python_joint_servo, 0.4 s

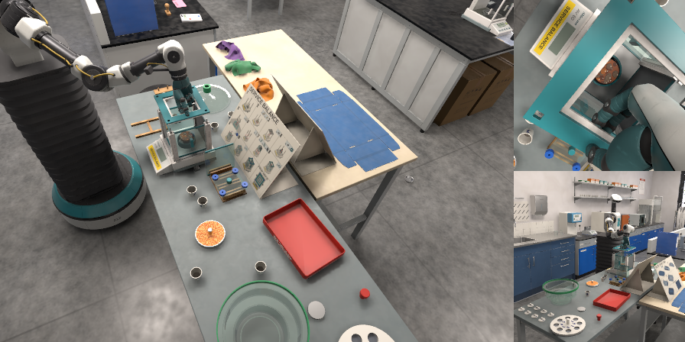R joints 38 52 69 26 -107 -105, 383 -702 283, -10 -80 -60, 13 58 -80, 9, tips 15 36 123, 24 59 125, 6 60 124, -10 43 56, -22 42 51. Torso joints 443. Base. Camera -10 -1625 1123, 41 49 -76, 81 -58 6
arm.servo_j([0.663, 0.904, 1.198, 0.450, -1.869, -1.829])
arm.gripper.move(0.009)
arm.move_thumb(0.015, 0.036, 0.123)
arm.move_index(0.024, 0.059, 0.125)
arm.move_middle(0.006, 0.060, 0.124)
arm.move_ring(-0.010, 0.043, 0.056)
arm.move_little(-0.022, 0.042, 0.051)
torso.move(0.443)
base.move(0.000, 0.000, 0.000)

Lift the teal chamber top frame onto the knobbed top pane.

arm.servo_j([0.657, 0.915, 1.210, 0.472, -1.869, -1.823])
arm.gripper.move(0.000)
arm.move_thumb(0.017, 0.049, 0.119)
arm.move_index(0.022, 0.050, 0.122)
arm.move_middle(0.006, 0.052, 0.121)
arm.move_little(-0.021, 0.041, 0.051)
